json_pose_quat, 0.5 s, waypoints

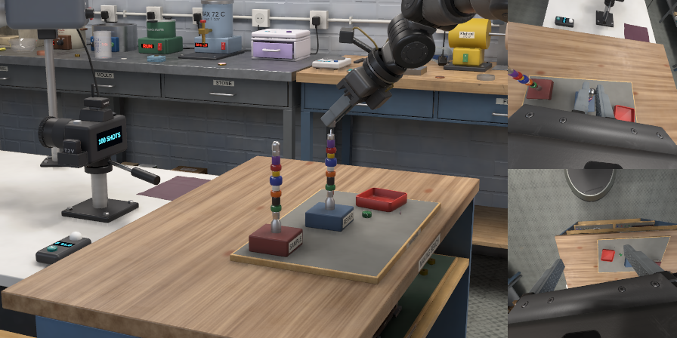R 449 -81 387, 0 0 -100, 0 100 0, 110. L 732 117 216, 67 -23 -71, -32 -95 0, 13. Camera 486 1609 517, 25 -94 -25, -97 -25 -1
{"right": {"position": [0.449, -0.081, 0.387], "rotation": [0.000, 0.000, 1.000, 0.000], "gripper": 0.110}, "left": {"position": [0.732, 0.117, 0.216], "rotation": [0.062, 0.911, -0.152, 0.378], "gripper": 0.013}}

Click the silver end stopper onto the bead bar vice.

{"right": {"position": [0.450, -0.082, 0.386]}, "left": {"position": [0.732, 0.116, 0.200], "gripper": 0.000}}
